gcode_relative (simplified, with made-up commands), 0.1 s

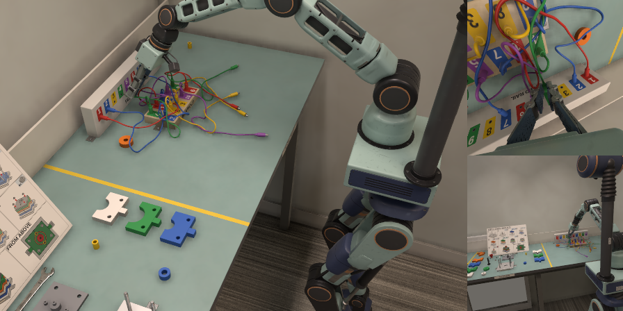R 782 45 1008, 46 23 -86, -1 97 25, 10. Base. Camera 27 1138 1928, 27 -69 -68, -93 -36 0

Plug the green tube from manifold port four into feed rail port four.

G91 G1 X0.6 Y0.3 Z0.0 A0.0 B0.0 C0.0 S0.0
